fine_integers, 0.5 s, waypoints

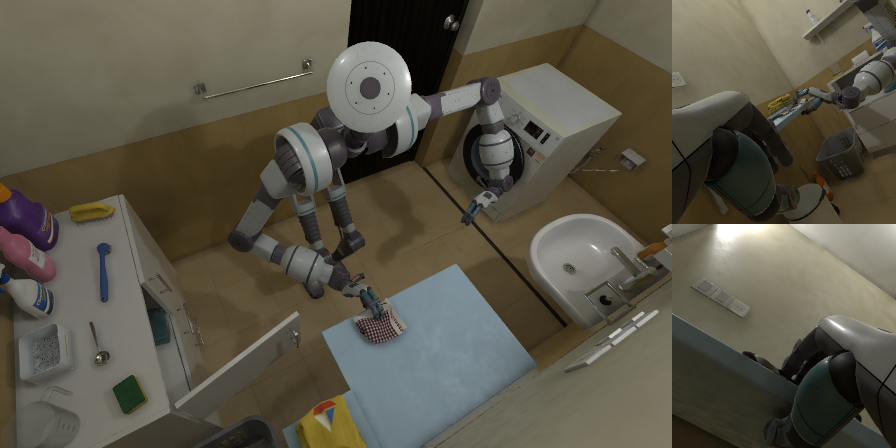R 559 -154 798, 99 -6 -12, 12 0 99, 47, tips 22 23 154, 30 91 155, 6 91 154. L 412 506 766, 15 -63 -76, -21 74 -65, 24, tips 21 -36 153, 30 -80 154, 6 -81 154. Base. Camera 813 -607 2055, -45 36 -82, 55 83 6
55874,-15383,79763,13224,12539,11072,4740,2161,2336,15369,2957,9112,15498,577,9120,15440,41243,50613,76555,-3814,28581,-10495,2411,2131,-3589,15300,2974,-8025,15443,559,-8056,15442,0,0,0

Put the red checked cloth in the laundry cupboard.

56082,-15399,79040,13225,12536,11073,3080,2170,3170,15315,2954,8242,15399,579,8468,15440,41242,50609,76559,-3814,28580,-10497,2410,2126,-3598,15300,2979,-8082,15432,556,-8054,15439,-7,3,0
